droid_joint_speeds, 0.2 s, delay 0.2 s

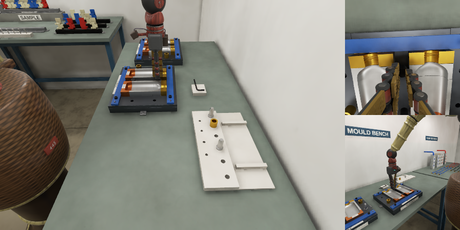R joints -38 28 30 86 1 37 31, 498 371 83, -1 0 -100, 11 -99 0, 11. Torso joints 321. Camera 629 -334 481, -7 74 -67, 100 9 -1

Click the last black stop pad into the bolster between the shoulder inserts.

[0.00, 0.00, 0.00, 0.00, 0.00, 0.00, 0.00, 0.95, 0.000]
